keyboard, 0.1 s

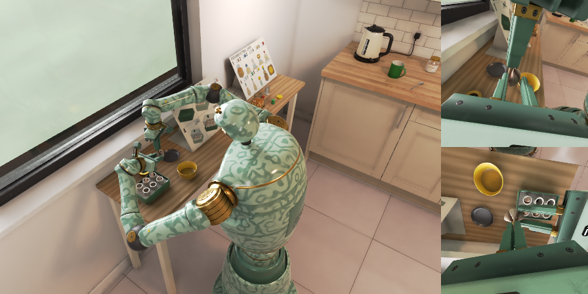R -292 971 1115, -1 100 0, -28 -1 -96, 4. L -292 1008 1091, 44 40 80, 87 2 -49, 26. Base. Camera 1983, 0 66 75, 100 0 0

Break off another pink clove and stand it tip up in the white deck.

R> x4 L> x16
